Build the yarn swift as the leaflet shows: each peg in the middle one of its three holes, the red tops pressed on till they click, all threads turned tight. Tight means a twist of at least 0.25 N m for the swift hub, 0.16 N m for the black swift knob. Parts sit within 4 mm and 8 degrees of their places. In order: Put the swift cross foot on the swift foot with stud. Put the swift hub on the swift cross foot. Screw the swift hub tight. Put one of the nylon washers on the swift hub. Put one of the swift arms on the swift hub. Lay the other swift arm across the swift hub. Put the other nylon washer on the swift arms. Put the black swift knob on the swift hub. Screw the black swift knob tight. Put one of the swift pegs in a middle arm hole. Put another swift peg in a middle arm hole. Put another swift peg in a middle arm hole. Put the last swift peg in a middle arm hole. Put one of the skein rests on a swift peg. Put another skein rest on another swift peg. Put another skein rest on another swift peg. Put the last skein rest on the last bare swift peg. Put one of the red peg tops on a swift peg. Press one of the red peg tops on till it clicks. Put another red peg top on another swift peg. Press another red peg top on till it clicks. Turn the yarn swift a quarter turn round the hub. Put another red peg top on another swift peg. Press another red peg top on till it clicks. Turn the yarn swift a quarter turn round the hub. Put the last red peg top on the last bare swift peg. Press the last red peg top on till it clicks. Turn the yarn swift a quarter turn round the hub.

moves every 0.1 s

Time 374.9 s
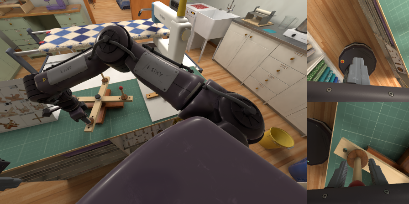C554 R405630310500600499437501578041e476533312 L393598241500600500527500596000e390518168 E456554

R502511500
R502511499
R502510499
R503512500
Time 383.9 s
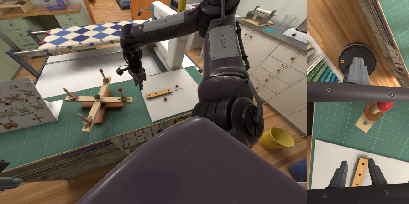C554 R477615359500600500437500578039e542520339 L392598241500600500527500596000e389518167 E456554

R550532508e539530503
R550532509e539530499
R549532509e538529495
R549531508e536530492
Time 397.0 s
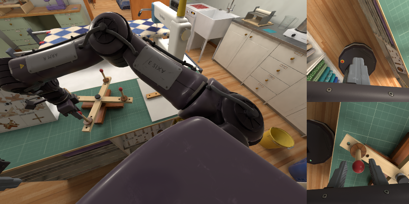C554 R402614310500600500439500579042e476526310 L392598241500600500527500596000e390518168 E456554

hold
hold
R503499500500500501460
R502499500500500501460
R502499500500500500460
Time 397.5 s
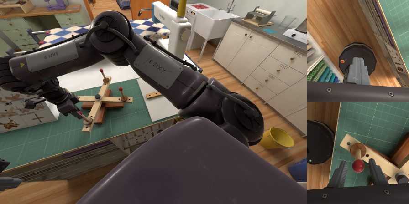C554 R402613310500600500439500579042e476525310 L393598241500600500527500596000e389518168 E456554

R502500499
hold
R502500500500500500466
hold
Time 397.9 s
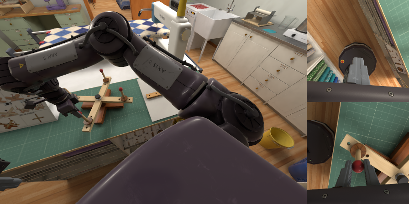C554 R402614310500600500439500579022e476526310 L393598241500600500527500596000e390518168 E456554

hold
hold
R502497500
R502496500
R502495500
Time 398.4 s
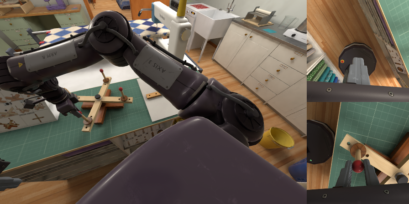C554 R402613310500600500439500579022e476525310 L393598241500600500527500596000e390518168 E456554

R502495500
hold
hold
hold
R502501500
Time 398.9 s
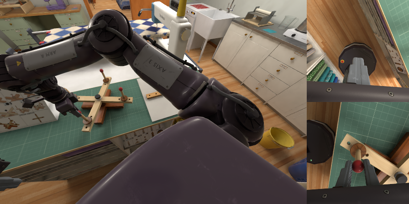C554 R402612310500600500439500579022e476525310 L393598241500600500527500596000e390518168 E456554

R503502499
R505504499
R508504500
R514503500
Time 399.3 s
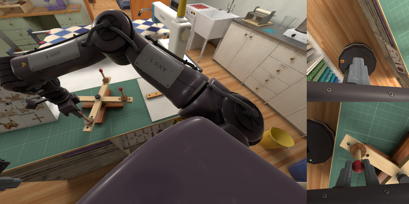C554 R404614310500600500439500579022e477525311 L393598241500600500527500596000e390518168 E456554

R520502500
R526500502e516493516
R531499504
R535500508
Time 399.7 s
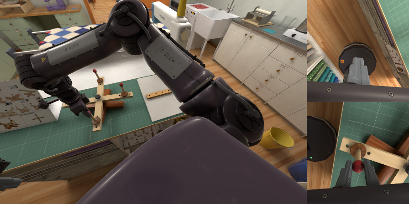C554 R415614311500600500439500579022e485522320 L393598241500600500527500596000e390518168 E456554

R537500512
R538499516
R537500519
R535500523e530496516
